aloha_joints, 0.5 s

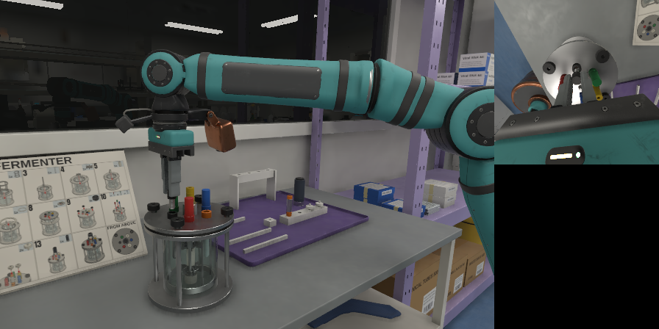R joints -44 19 67 0 93 135, 627 550 1035, 0 0 -100, 100 -1 0, 16. Base. Camera 18 842 1212, 77 -61 -19, -62 -78 2
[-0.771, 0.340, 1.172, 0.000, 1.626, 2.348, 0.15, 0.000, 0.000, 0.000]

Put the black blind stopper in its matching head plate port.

[-0.770, 0.335, 1.205, 0.000, 1.598, 2.347, 0.00, 0.000, 0.000, 0.000]
